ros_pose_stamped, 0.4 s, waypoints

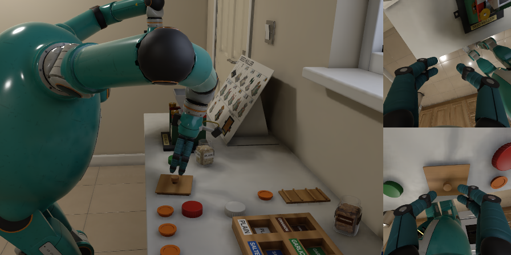R 287 -302 887, -21 13 -97, -52 -85 0, 40, tips 0 -29 146, 12 28 146, -12 28 147. L 430 202 1062, 0 0 -100, -72 -69 0, 36, tips 0 27 145, 12 -26 147, -12 -26 146. Base. Camera -103 -1102 1284, 45 84 -32, 89 -46 2
right_pose: {position: {x: 0.2867, y: -0.3021, z: 0.8870}, orientation: {x: -0.955, y: 0.269, z: 0.121, w: 0.034}}
right_gripper: {position: 0.0398}
right_thumb: {thumb_x: 0.0000, thumb_y: -0.0291, thumb_z: 0.1455}
right_index: {index_x: 0.0115, index_y: 0.0279, index_z: 0.1464}
right_middle: {middle_x: -0.0115, middle_y: 0.0275, middle_z: 0.1468}
left_pose: {position: {x: 0.4297, y: 0.2020, z: 1.0616}, orientation: {x: -0.919, y: 0.393, z: 0.000, w: 0.000}}
left_gripper: {position: 0.0356}
left_thumb: {thumb_x: 0.0000, thumb_y: 0.0269, thumb_z: 0.1454}
left_index: {index_x: 0.0115, index_y: -0.0259, index_z: 0.1466}
left_middle: {middle_x: -0.0115, middle_y: -0.0257, middle_z: 0.1464}
base: {forward: 0.0000, left: 0.0000, turn_left: 0.000}

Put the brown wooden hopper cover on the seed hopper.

right_pose: {position: {x: 0.2829, y: -0.2977, z: 0.8543}, orientation: {x: -0.955, y: 0.269, z: 0.121, w: 0.034}}
right_gripper: {position: 0.0317}
right_thumb: {thumb_x: 0.0000, thumb_y: -0.0247, thumb_z: 0.1455}
right_index: {index_x: 0.0115, index_y: 0.0234, index_z: 0.1464}
right_middle: {middle_x: -0.0115, middle_y: 0.0226, middle_z: 0.1468}
left_pose: {position: {x: 0.4298, y: 0.2018, z: 1.0611}, orientation: {x: -0.919, y: 0.393, z: 0.001, w: 0.000}}
left_gripper: {position: 0.0353}
left_thumb: {thumb_x: 0.0000, thumb_y: 0.0267, thumb_z: 0.1450}
left_index: {index_x: 0.0115, index_y: -0.0260, index_z: 0.1466}
left_middle: {middle_x: -0.0115, middle_y: -0.0260, middle_z: 0.1462}
base: {forward: 0.0001, left: 0.0001, turn_left: 0.000}
